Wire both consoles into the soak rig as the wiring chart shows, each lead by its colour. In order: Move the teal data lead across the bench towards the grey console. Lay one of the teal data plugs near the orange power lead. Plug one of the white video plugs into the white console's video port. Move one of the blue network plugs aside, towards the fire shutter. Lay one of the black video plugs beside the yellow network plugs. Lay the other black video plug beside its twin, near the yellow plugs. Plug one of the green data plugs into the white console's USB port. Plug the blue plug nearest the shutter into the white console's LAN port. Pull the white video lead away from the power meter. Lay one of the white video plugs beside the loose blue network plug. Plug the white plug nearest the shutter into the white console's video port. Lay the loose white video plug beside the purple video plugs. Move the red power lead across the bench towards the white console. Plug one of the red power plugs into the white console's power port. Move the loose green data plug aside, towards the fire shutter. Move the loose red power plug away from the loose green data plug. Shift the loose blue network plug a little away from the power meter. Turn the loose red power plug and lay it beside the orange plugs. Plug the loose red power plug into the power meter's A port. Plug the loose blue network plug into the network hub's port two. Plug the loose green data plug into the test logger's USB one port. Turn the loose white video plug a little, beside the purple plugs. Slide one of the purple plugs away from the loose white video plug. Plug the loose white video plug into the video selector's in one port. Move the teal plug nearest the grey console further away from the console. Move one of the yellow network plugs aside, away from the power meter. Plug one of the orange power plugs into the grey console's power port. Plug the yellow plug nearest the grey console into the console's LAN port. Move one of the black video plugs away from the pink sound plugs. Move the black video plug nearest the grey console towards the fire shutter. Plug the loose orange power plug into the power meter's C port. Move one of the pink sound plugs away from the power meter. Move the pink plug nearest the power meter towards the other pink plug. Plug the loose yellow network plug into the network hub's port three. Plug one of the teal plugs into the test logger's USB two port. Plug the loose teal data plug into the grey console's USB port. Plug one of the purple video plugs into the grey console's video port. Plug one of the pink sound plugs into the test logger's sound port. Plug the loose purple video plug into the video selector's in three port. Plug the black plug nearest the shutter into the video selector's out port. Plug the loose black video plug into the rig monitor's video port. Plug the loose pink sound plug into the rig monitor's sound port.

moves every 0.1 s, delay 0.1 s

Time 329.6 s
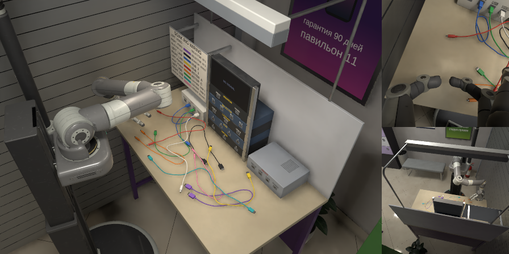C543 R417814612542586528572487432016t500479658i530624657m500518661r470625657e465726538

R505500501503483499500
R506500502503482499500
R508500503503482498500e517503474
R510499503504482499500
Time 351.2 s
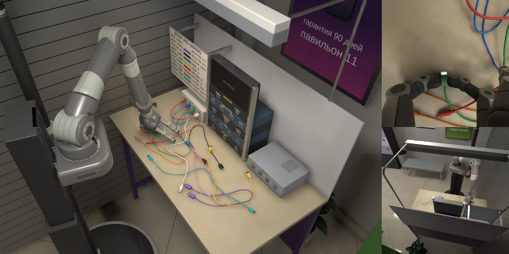C543 R449833591517597516593490466011t500480657i530619662m500514659r470619662e422670558

Ri500492506r500493505
Ri500492505
Rt500503499i500492505r500495503
R499500500i500494504
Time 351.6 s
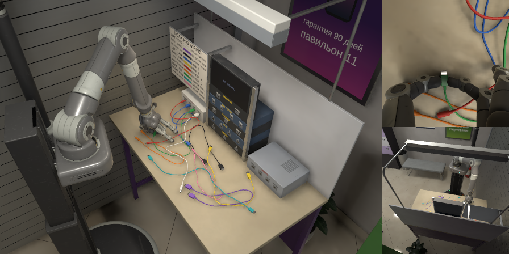C543 R449833591517597516593490466011t500480657i530609669m500514659r470612667e421670558

R499492502500498500500i500499501
R498483506500494500500i500503498r500499500
R496481511500489500500t500503499i500504497m500496498r500501499
R494485514500486500500t500504499i500502499m500495498r500499500
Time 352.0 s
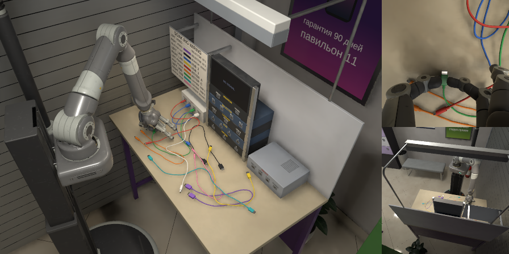C543 R448828593516597518595489472009t500481657i530607670m500513659r470608669e420667557

R493491517500484500500i500499501m500494498r500498501
R492495518500483500500t500505498i500497502m500493497r500497502
R491498518500483501500i500496502m500492496r500497502
R490499519500483501500t500506497i500496502m500491496r500496503
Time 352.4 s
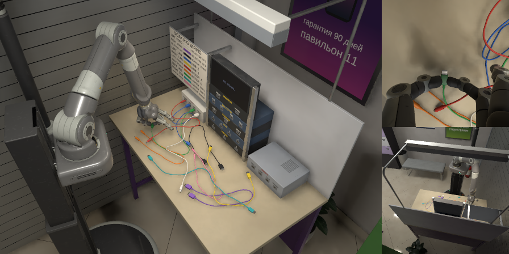C543 R445824601511597521599489496008t500481658i530607670m500513660r470606670e421665555

R489501519500483500500t500507497i500495503m500490495r500495503
R488501520500483500500i500495503m500489495r500495503
R487502522500483500500t500508496i500494503m500488494r500495502
R485503523500484500500i500495502r500495502
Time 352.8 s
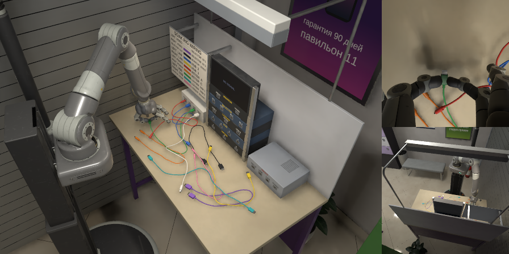C543 R439825610505597522597489523008t500481658i530601673m500513660r470601673e423667556

R482504525500484500500i500496502r500496502
R480505528501483501500
R478506530501484501500t500509496i500498501r500498501
R477506531500487500500
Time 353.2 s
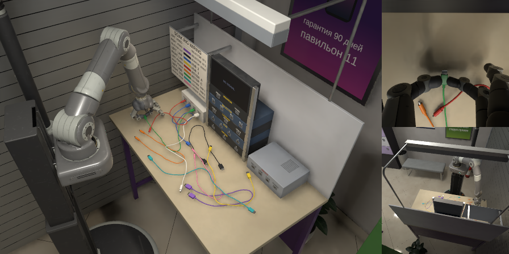C543 R431827621499597523588490547008t500481658i530596676m500513660r470596676e423672559

R475506530500490500500t500508496i500498501m500489494r500498501
R477507527500493500500t500505497m500492496e491517510
R484508520501496500500m500493497
R489509513501498500500i500501499r500501499
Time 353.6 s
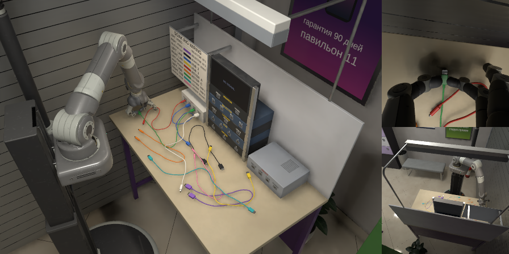C543 R421830634496597522580490559008t500481659i530595676m500513660r470594677e418680564

R493507507m500492496
Rt500506497i500501500m500491495r500498501
Rt500506497m500489494r500496502
Rt500507496i500499500m500488493
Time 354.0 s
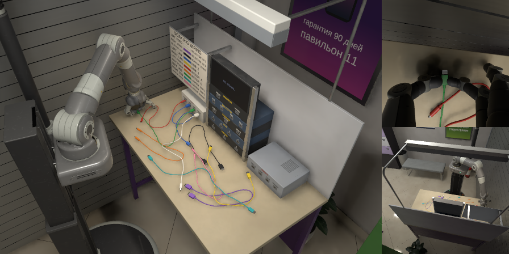C543 R419832637497597523580488559008t500482658i530596676m500513661r470599674e415683566

R500500500500500500500t500508496m500487493
Ri500499500
hold
hold
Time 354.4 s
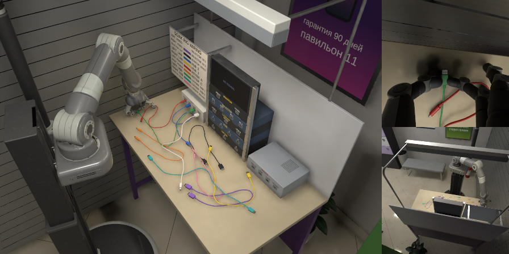C543 R419831637498597524580488559008t500482658i530594676m500513661r470598675e414683566

hold
Rt500507496i500504499m500489493r500501500
Rt500502498i500514493m500497496r500510495
Rt500497499i500526484m500505498r500521487
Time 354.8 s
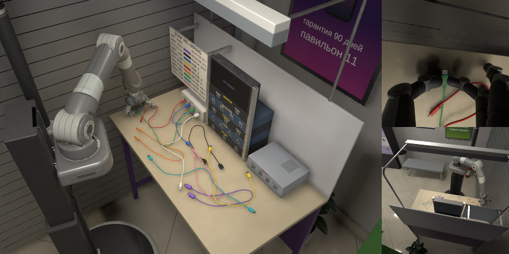C543 R419831637497597523580488559008t500482658i530597675m500513661r470599674e415683566

Rt500495500i500522485m500507500r500516490
Ri500514489m500508501r500516489
Ri500507494m500504501r500510492
hold
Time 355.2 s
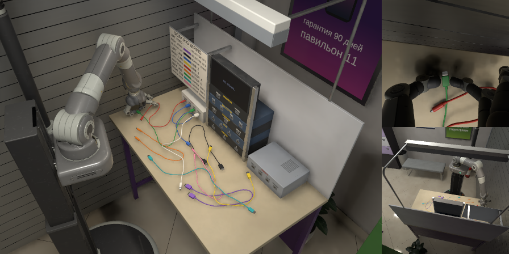C543 R419832637497597523580488559019t500478658i530621660m500520660r470619661e415683566

hold
R500501500r500502498
R499502500499499501500
R499499499
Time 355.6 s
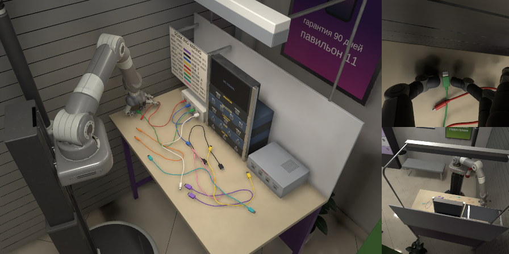C543 R419832637496597523580489560020t500477658i530625657m500521660r470624657e415683566

R500495500
R500488500
R500483500
R500486500
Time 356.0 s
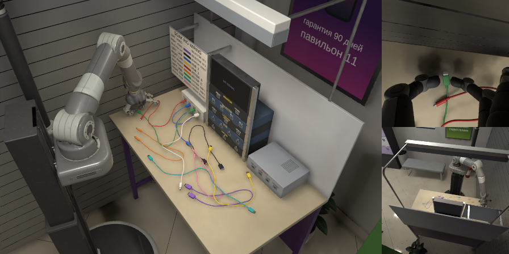C543 R419828637496597523579490560021t500477658i530625657m500521660r470624657e416681565

R500494500
R500499500
hold
hold
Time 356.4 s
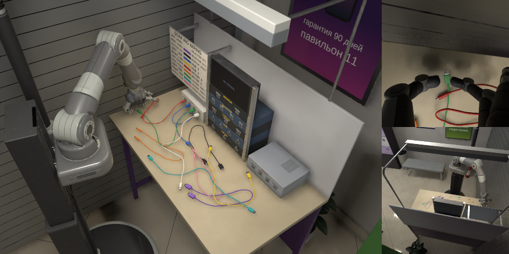C543 R419826637496597522579490560021t500477658i530625657m500521660r470625657e416678564

hold
hold
hold
R500499500500501501500
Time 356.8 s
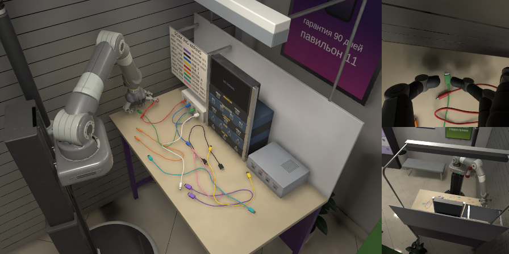C543 R419826637496597522579490560021t500477658i530625657m500521660r470625657e416679564

R500497504498504504500
R500494508495506508500
R503493505492503512500
R507494500491499514500
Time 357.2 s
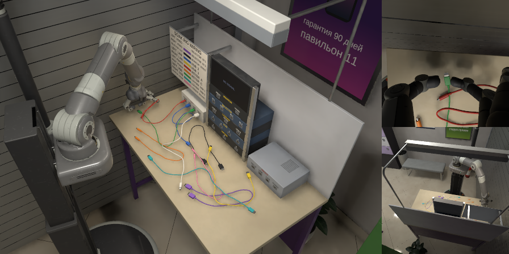C543 R418824639489598518583500556021t500477658i530625657m500521660r470625657e419680564

R510495499491497514500
R510496501491496514500
R510498503493497512500
R511499504495498508500
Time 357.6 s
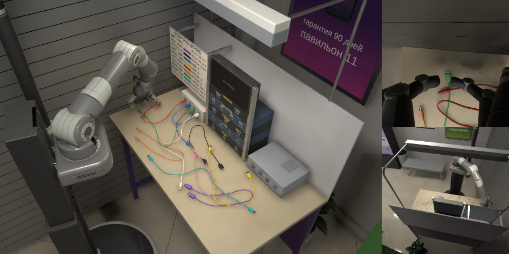C543 R422822639468595504578524558021t500477658i530625657m500521660r470625657e430690562

R514499506497499504500
R516500509
R517501511500500501500
R517501511
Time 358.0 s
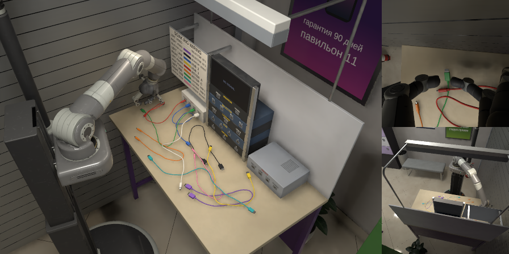C543 R428822642463593500576530557021t500477658i530625657m500521660r470625657e433701563

R512500508
hold
R496497498
R491494493
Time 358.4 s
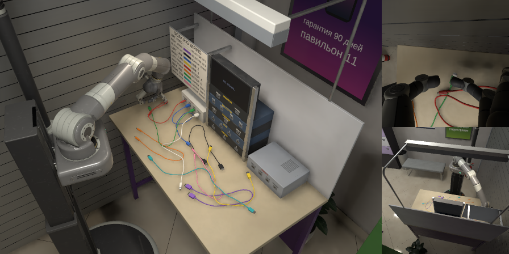C543 R432822645463593500576531558021t500477658i530625657m500521660r470625657e434708564

R490483492
R489474492500500499500
R489472492502501496500
R490476491503501495500
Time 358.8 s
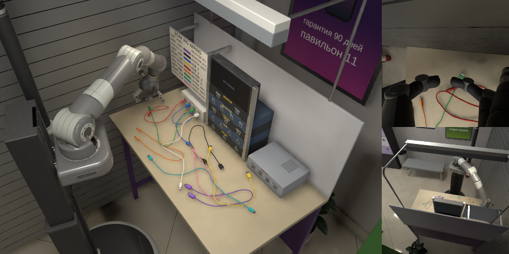C543 R427814642464593501577529557021t500477658i530625657m500521660r470625657e434696562

R494485494502501497500
R498495498501500499500
hold
hold
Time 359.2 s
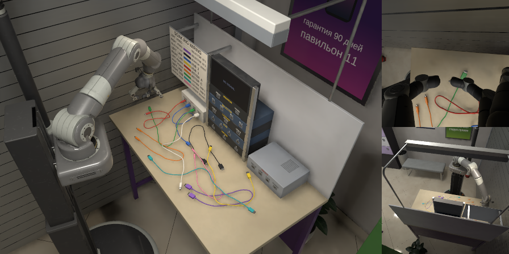C543 R425809640468595504578524558021t500477658i530625657m500521660r470625657e432683560

hold
hold
hold
R509503495500499500500t500501499m500499499
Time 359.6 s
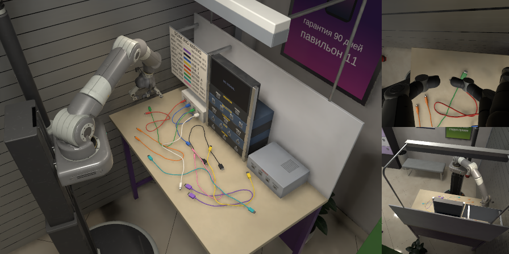C543 R425809640468595504578524558021t500477658i530625657m500521660r470625657e432683560

R517505491501498499500t500501500m500499500
R515504492503492499500
R507502496505486499500t500501500
R502502498506484498500
